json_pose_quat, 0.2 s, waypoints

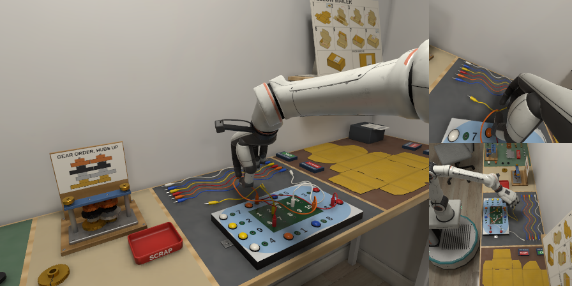R 643 -64 80, 5 2 -100, 94 -33 4, 8, tips 24 46 154, 25 88 157, 9 62 106, -14 57 94, -30 55 85. Base. Camera 90 313 419, 84 -44 -31, -48 -88 -3
{"arm": {"position": [0.643, -0.064, 0.080], "rotation": [0.006, 0.814, 0.580, 0.028], "gripper": 0.008, "thumb": [0.024, 0.046, 0.154], "index": [0.025, 0.088, 0.157], "middle": [0.009, 0.062, 0.106], "ring": [-0.014, 0.057, 0.094], "little": [-0.030, 0.055, 0.085]}, "base": [0.000, 0.000, 0.000]}

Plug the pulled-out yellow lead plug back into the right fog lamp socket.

{"arm": {"position": [0.662, -0.046, 0.075], "rotation": [-0.047, 0.808, 0.579, 0.095], "middle": [0.009, 0.061, 0.105], "ring": [-0.014, 0.057, 0.093]}}
